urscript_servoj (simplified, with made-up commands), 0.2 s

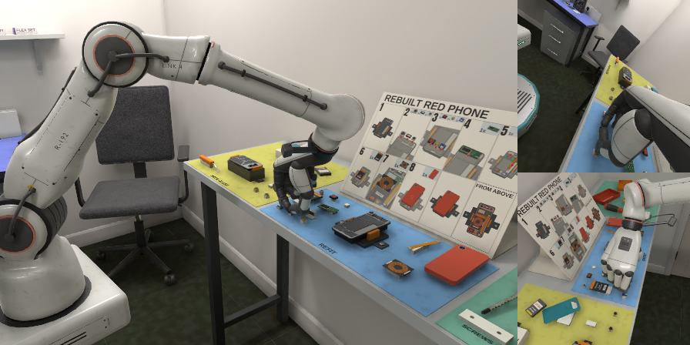R joints 35 30 84 5 99 -149, 567 -212 8, -1 0 -100, 28 96 0, 0, tips 24 55 155, 26 78 158, 9 61 105, -14 57 93, -30 56 84. Torso joints 369. Camera -74 -772 433, 64 68 -35, 72 -69 -2
servoj([0.6155, 0.5150, 1.4619, 0.0802, 1.7317, -2.6023])
rq_move(255)
set_thumb([0.024, 0.055, 0.155])
set_index([0.026, 0.078, 0.158])
set_middle([0.009, 0.061, 0.105])
set_ring([-0.014, 0.057, 0.093])
set_little([-0.030, 0.056, 0.084])
set_torso([0.369])

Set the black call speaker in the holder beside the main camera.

set_thumb([0.025, 0.057, 0.153])
set_index([0.027, 0.076, 0.155])
set_middle([0.009, 0.061, 0.101])
set_ring([-0.014, 0.057, 0.089])
set_little([-0.029, 0.056, 0.081])
